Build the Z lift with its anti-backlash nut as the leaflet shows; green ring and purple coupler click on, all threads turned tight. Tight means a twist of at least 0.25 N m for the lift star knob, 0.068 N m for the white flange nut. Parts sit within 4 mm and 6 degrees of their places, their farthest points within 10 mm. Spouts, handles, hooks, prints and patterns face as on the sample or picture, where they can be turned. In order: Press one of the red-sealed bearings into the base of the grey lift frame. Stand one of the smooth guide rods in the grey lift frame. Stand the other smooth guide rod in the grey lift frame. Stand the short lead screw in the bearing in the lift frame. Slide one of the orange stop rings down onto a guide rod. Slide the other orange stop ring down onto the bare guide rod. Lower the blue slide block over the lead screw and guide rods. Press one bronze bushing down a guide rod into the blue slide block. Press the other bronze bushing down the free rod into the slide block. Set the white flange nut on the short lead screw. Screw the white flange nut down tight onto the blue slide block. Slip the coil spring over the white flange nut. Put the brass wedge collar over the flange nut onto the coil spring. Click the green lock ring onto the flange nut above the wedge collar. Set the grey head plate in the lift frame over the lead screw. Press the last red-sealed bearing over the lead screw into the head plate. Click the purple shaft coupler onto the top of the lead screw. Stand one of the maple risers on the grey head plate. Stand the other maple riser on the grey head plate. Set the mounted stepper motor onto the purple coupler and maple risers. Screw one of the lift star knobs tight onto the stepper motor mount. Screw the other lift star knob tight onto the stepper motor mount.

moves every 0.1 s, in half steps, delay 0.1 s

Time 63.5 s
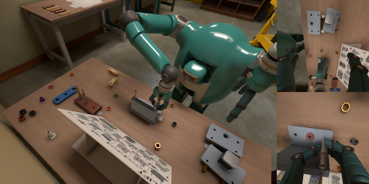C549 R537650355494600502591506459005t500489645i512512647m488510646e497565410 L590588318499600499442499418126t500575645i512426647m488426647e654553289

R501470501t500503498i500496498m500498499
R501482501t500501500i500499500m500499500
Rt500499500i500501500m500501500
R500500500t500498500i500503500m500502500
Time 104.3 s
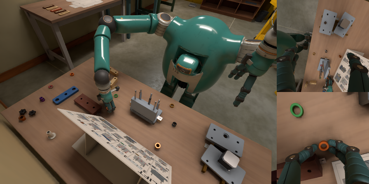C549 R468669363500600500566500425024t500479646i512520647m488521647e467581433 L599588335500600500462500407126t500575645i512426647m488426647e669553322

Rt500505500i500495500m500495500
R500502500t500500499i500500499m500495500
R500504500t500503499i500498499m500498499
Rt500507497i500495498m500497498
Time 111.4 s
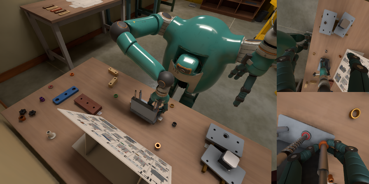C549 R538660355500600501599500484019t500482645i512518647m488518646e486575403 L599588336500600500462499407126t500575645i512426647m488426647e669553323

Rt500504499i500496499m500497499
Rt500501500i500499500m500499500
Rt500499500i500501500m500501500
Rt500498500i500502500m500502500
Rt500497500i500503500m500504500
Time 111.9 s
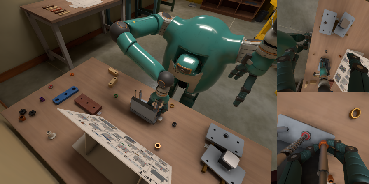C549 R538660355500600501599500484022t500480646i512519647m488519647e486575403 L599588335500600500462499407126t500575645i512426647m488426647e669553323

Ri500503500
R500500500m500502500
Rt500499500
hold
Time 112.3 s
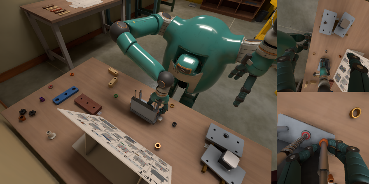C549 R537660355500600501599500484027t500478646i512522647m488522647e486575403 L599588335500600500462500407126t500575645i512426647m488426647e669553323

Rt500499500
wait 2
R500480500
R501456502
R500432500e499454513
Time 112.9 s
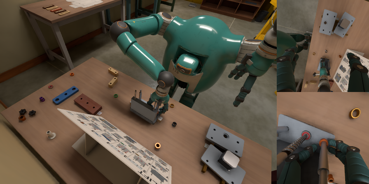C549 R538659355500600501599500484028t500477646i512522647m488522647e486574403 L599588335500600500462500407126t500575645i512426647m488426647e669553323

R501418502
R501410502
R498408501500502500500t500496500i500503500m500504500
R487416506500510500500t500494500i500505500m500506500
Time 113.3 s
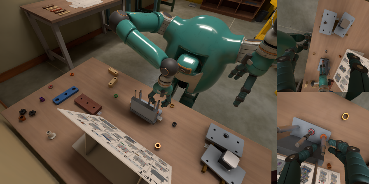C549 R537639355500600500599500484028t500477646i512523647m488522647e486561407 L599588335500600500462500407126t500575645i512426647m488426647e669553323

R475430513500518500500
R465458517500518500500
R464482518500514500500
R476496512500508500500
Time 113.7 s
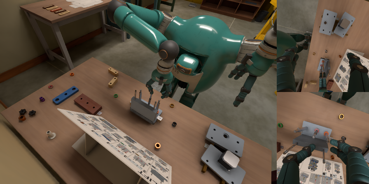C549 R532626358500600500596500472039t500471646i512527647m488527647e482556415 L599588335500600500462500407126t500575645i512426647m488426647e669553323

hold
hold
hold
hold
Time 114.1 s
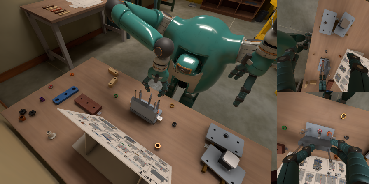C549 R530626359500600500595500470040t500471646i512527647m488528647e481556416 L599588335500600500462500407126t500575645i512426647m488426647e669553323

B500497500
B500491500
B500485500
B499479500
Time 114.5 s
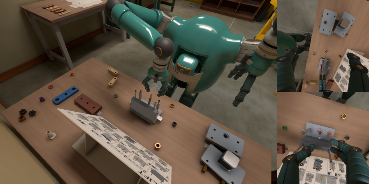C549 R528626360500600500595501470040t500471646i512527647m488528647e479556417 L598589336499600500462500407126t500575645i512426647m488426647e666553325

B499474500
B499471500
B499468500
B499466500
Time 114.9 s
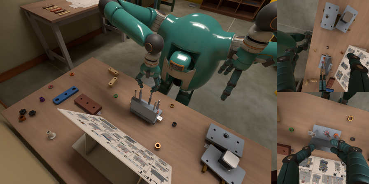C549 R518626367500600500595500470040t500471646i512527647m488528647e468556425 L588588344500600500462500407126t500575645i512426647m488426647e656553332

B499465500
B499466500
B499468500
B499471500
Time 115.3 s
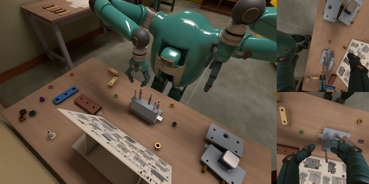C549 R506626377500600500595500470040t500471646i512527647m488528647e456556434 L575588353500600500462500407126t500575645i512426647m488426647e644553341

B499474501
B500478501
B500483500
R502500499 B500490500
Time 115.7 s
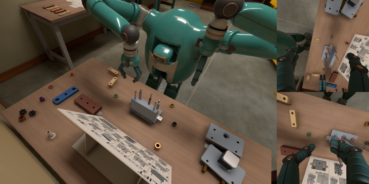C549 R497626383500600500595500470040t500471646i512527647m488528647e448556440 L567588360500600499463499407126t500575645i512426647m488426647e636553347

B500496500
hold
hold
hold
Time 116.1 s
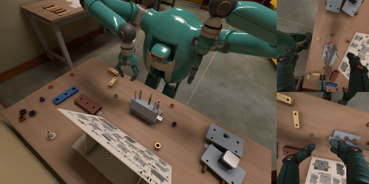C549 R496626384500600500595500470040t500471646i512527647m488528647e447556440 L566588360500600500463500407126t500575645i512426647m488426647e635553347

hold
R476504511500508500500
R453510523500516500500
R429520534500522500500
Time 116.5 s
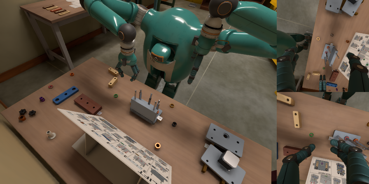C549 R492626385500600500594500466040t500471646i512527647m488528647e445557444 L566588360500600500463500407126t500575645i512426647m488426647e635553348

R415526542500526500500
R409530544500528500500
R409532544500530500500
R407532545500530500500
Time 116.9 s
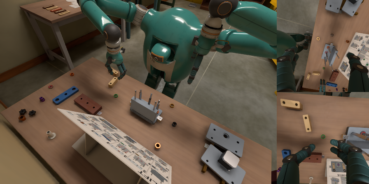C549 R474632394500600500586500448040t500471646i512527647m488528647e436560461 L565588360500600500463500407126t500575645i512426647m488426647e635553348

R409530544500530500500
R409530544500530500500e484510569
R409532544500530500500e489506566
R407532542500530500500
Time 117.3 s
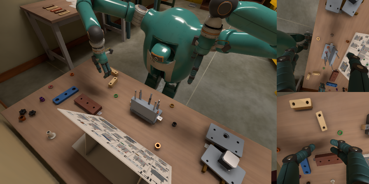C549 R453639404500600500571500430040t500471646i512527647m488528647e432563476 L565588360500600500463499407126t500575645i512426647m488426647e635553348

R409530544500528500500
R407530542500528500500
R407532542500530500500
R409532544500530500500
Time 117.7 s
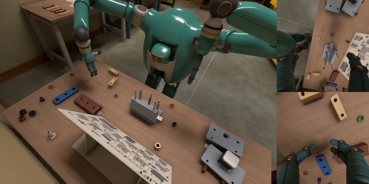C549 R433646414501600500554500416040t500471646i512527647m488528647e431567487 L565588360500600500463500407126t500575645i512426647m488426647e635553348

R409530544498530501500
R407530545498530501500
R407530542500530500500
R409530541501528502500
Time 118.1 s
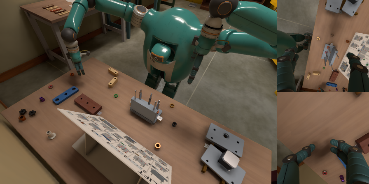C549 R414652423501600499536499407040t500471646i512527647m488528647e431569492 L565588360500600500463499407126t500575645i512426647m488426647e635553348

R414530540501528502500e498510497
R428524533500524500500
R447516522498516501500
R473510514501508502500
